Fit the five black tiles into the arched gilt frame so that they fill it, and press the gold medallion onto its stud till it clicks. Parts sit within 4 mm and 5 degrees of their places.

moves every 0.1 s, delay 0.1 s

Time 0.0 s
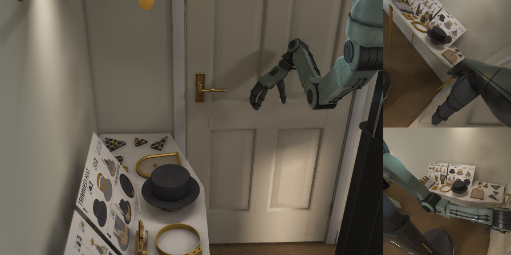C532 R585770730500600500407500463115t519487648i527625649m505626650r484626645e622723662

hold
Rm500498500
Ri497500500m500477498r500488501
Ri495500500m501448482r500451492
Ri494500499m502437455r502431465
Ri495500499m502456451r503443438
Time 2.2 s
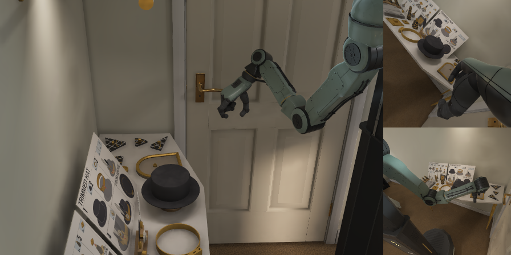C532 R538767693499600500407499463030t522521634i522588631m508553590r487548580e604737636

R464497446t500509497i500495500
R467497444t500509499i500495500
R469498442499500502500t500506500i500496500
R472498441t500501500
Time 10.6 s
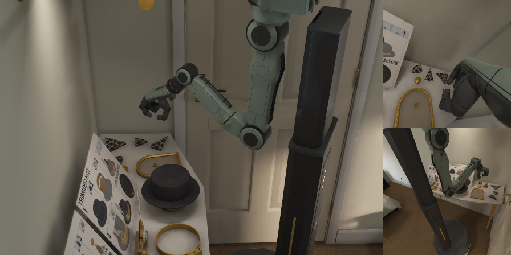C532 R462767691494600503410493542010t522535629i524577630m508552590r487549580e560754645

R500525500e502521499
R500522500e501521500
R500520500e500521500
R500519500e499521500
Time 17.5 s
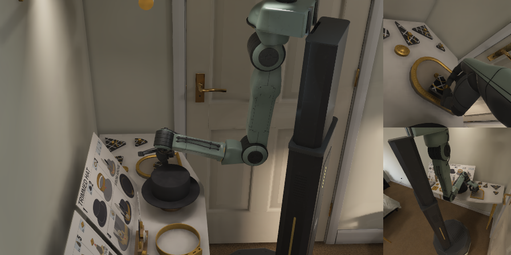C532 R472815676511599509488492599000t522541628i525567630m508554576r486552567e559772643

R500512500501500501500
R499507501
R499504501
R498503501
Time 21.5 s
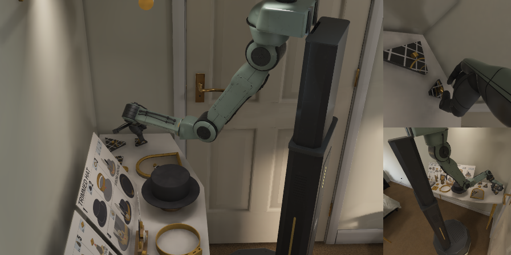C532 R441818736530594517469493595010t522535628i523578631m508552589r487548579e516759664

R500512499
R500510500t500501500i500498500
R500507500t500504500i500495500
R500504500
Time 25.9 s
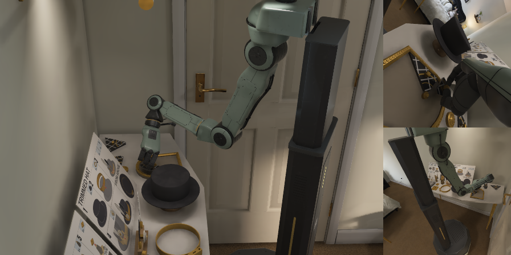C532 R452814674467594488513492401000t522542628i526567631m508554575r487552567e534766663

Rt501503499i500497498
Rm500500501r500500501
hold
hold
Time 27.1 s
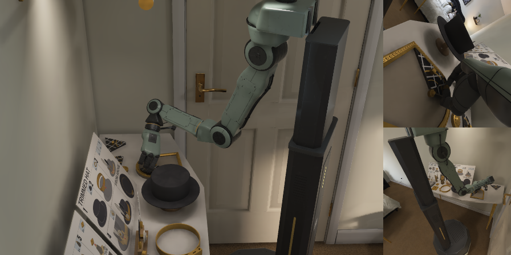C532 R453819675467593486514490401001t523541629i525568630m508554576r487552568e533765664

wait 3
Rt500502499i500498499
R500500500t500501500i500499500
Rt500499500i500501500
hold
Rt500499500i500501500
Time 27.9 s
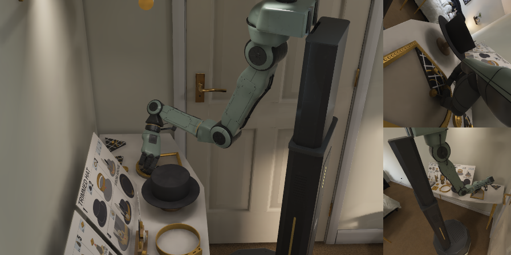C532 R453820675467593486514490401002t522540628i525569631m508554576r487552568e533765664

R500498500t500498500i500501500
R499491500t500494500i499506500m500500501
R496484502500501500500t500494500i499508499m500499506r500498505
R481484512500505499500t500497501i499506500m500498509r500497508
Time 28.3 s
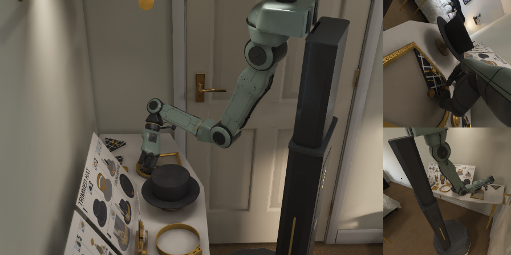C532 R452818675467593486513490401008t522536628i524573631m508554577r487552568e533765664

R464487522501508497500t500500501m500499509r500497508
R450493524501510496500t500501500m500500506r500499506
R444498519501512496500m500500504
R444499506501512497500r500500502
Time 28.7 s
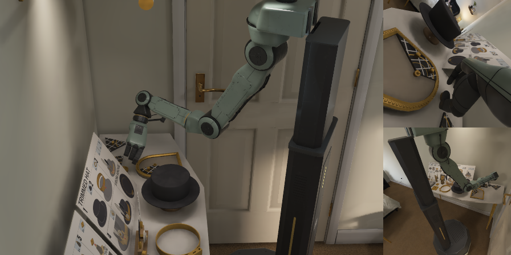C532 R432814685470595492498491400011t522535629i523577631m508552588r487548578e517756673

R446498493501512498500
R451500483501511498500r500500501
R456503479501510498500
R468507483501507499500
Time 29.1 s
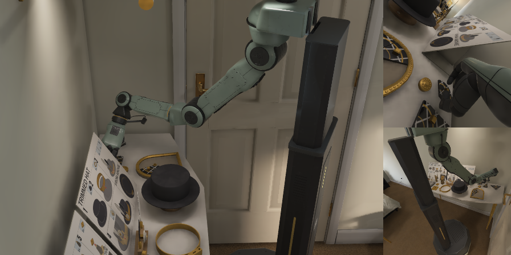C532 R413814680474597497483492402010t522535628i523577631m508552589r487548580e505748674

R481510489501505500500
R492509494
R497506497
hold
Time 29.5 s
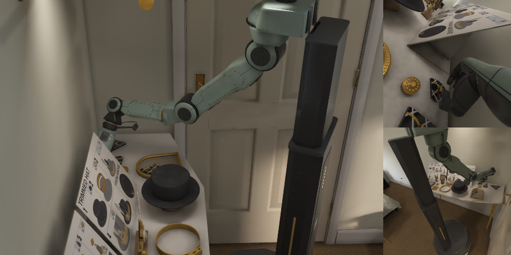C532 R405817676475597499477493403010t522535628i523577631m508552589r487548580e498744673

hold
hold
hold
hold
R500506499
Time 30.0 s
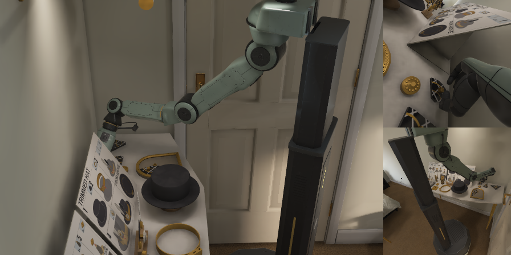C532 R405818676475597499477493403010t522535628i523577631m508552589r487548580e498743673

R500512499500501500500
R500513499
R500510500t500501500i500498500
R500507500t500505500i501495500
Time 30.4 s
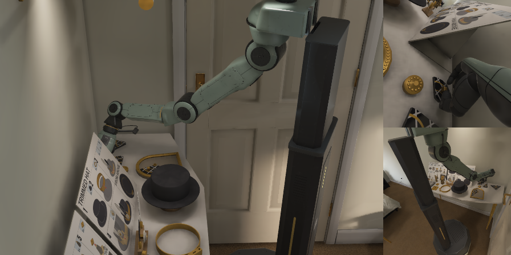C532 R405822676475597499476493403010t522535628i523577631m508552589r487548580e497743673

R500504501
Ri501495500
Rt500497500i500495500
R500501499i500495500
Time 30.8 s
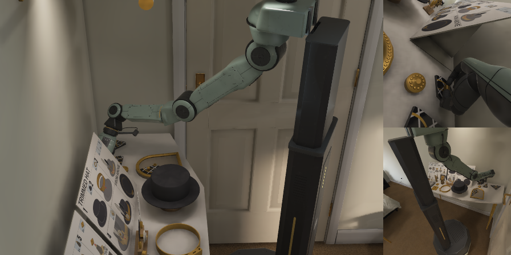C532 R405823676474597500476493403004t522539629i524572631m508552589r487548580e496741674

Ri500495500
Rt500501499i500499499
Rt501506498i501497497m500500497r500500497
Rt501509497i501494496m500500496r500500496
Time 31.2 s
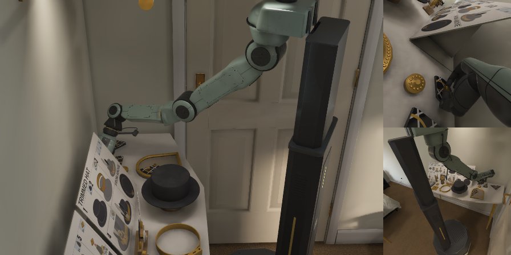C532 R405823676475597500476493403004t522536628i525567630m508552589r487548580e496742673

Rm500500496
R501499500t501508498i501493497m500500496r500500497
R501491500i501493497m500500496r500500497
R501484501500501500500t500507498i501492497m500500496r500500497
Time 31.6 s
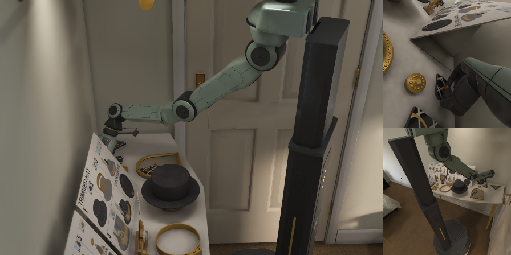C532 R405824676475597500476493403000t523540627i525567629m508552584r487548575e496742673

R505483502500505500500t500508497m500500496r500501497
R510486503500510500500t500507497m500500496r500501497
R513487503499512500500t501508497i502491496m500500497r500501497
R513487504499512500500i502491495m500501497r500501497
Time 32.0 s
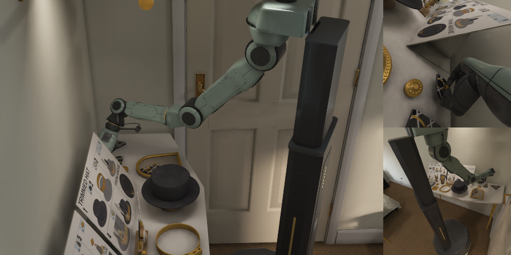C532 R407817677475597502468493405000t522540628i525566631m508552579r487549571e504749671

R517491505500515500500
R522497507500520500500m500501499r500501498
R526500507500523500500
R529500508500526500500
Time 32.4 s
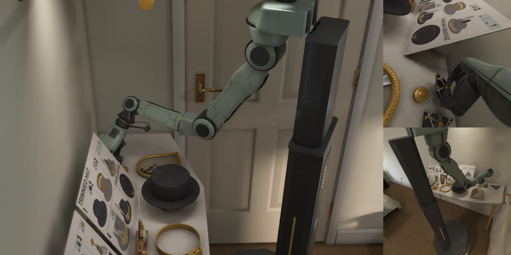C532 R415813679476597507447493416001t523540628i525566631m508553576r487551568e518759665

R533501510500529500500
R535501511500531500500
R536500511500533500500
R535500510501532500500
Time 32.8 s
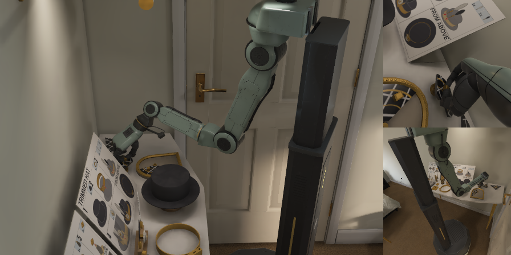C532 R431813685482597517413492452001t523540628i525566631m508554576r487551567e544770653

R534500510501531500500
R529501509501527500500
R522502506501520499500
R514503504501513499500
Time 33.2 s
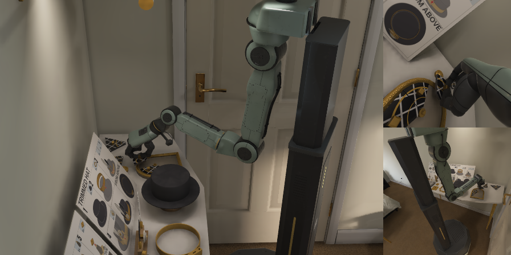C532 R444813689490597523401492489001t523540628i525566631m508554576r487551567e556771646

R507503503501507499500
R503502501
hold
R500500500500500500500
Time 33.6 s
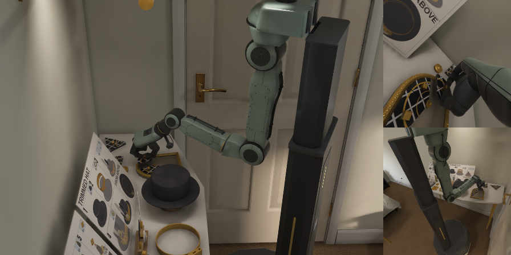C532 R449814690494597525400493502001t523540628i525566631m508554576r487551567e560772644

hold
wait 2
R501503500501497502500
R502506500502494504500
R502508500
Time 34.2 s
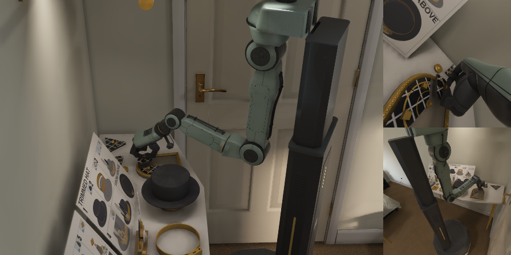C532 R449815690492596525400492500001t523540628i525566631m508554576r487551567e561772644

R501508500
R501507500
R501506500
R502504500
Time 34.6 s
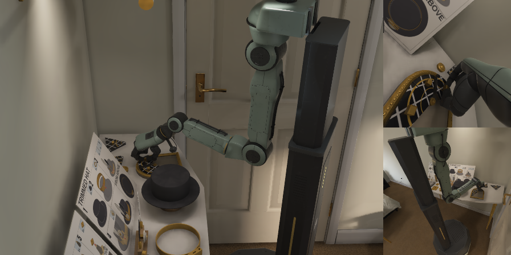C532 R449818690489596526401489497001t523540628i525566631m508554576r487551567e562772643

R503503499
R502503499
R500504500
R499503500
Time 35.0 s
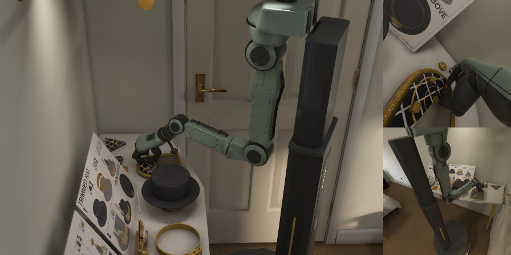C532 R450820690489596526401489497001t523540628i525566631m508554576r487551567e563772643

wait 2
Rt500504499i501496498
R500500500t500499500i500499500
Ri500501500
Rt500499500
R500500500i500501500
R500498500t500499500i500501500
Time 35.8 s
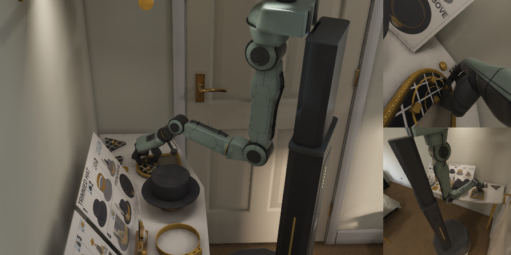C532 R450820690489596526401489497003t523539628i525567631m508554576r487551567e563772643

R499492500t500495500i499505500m500500501r500500501
R497485501500497500500t500492501i498510499m500499506r500498506
R485484504498488499500t500496500i499508499m500500507r500497508
R472488508497478498500t499500500i499504500m500500507r500498508
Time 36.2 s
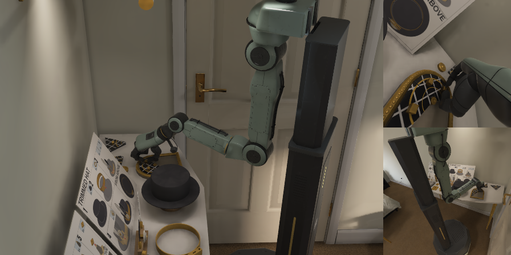C532 R449816690488596525401490493013t523532629i524575630m508553580r487549571e559772645

R465493510496473498500t500503500m500500507r500500506
R465497510496472498500t500503500m499499506
R467498510497473498500r500500502
R469498509497475498500m500500502
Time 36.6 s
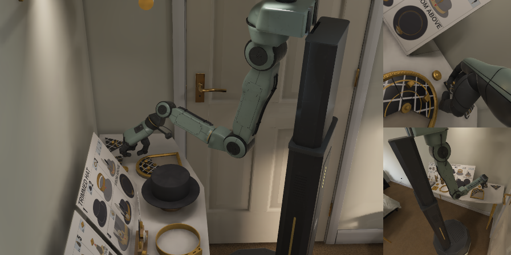C532 R436814693484597516409491460011t522534629i523577631m508553588r487549578e543769655

R471499508497477498500r500500501
R475500507497480498500
R478501506498483498500
R480501505499484498500
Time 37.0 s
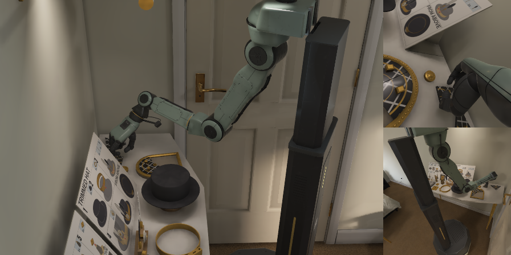C532 R423814696483598506428492431010t522536629i523577631m508552590r487548580e523760670

R482502504499485498500
R485506504499488498500
R489508503500491499500
R494507501500495500500
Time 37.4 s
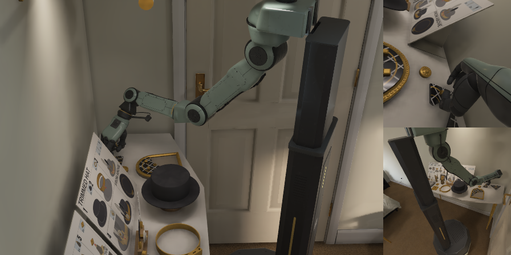C532 R415816698486599501445493417010t522536629i523577631m508552590r487548580e507748680

R498504500
R500501500500500500500
hold
hold
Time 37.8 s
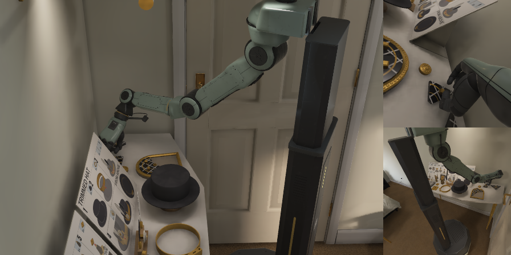C532 R413818698486599500449493414010t522536629i523577631m508552590r487548580e503744682

hold
hold
R500507501
R500512501
R500512501
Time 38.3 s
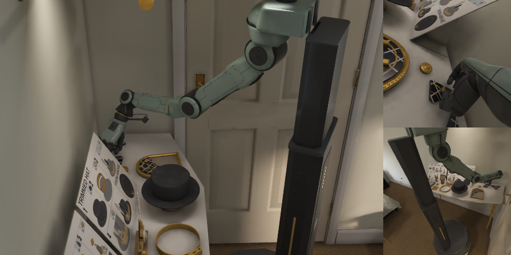C532 R413820698486599500449493414010t522536629i523577631m508552590r487548580e503743682

R500510500t500501500i500498500
R500507500t500504500i501495500
R500504500i501495500
Rt500503500i501495500
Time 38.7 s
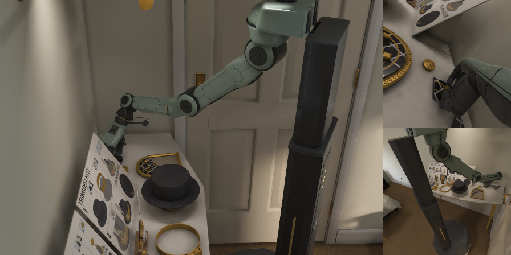C532 R413824698486599500449493414006t522538629i524574631m508552590r487548580e501741683

Rt500502500i500495500
Ri500495500
Rt500499500i501495500
Rt500500499i500498499
R500501500t501505497i501496497m500500497r500500497
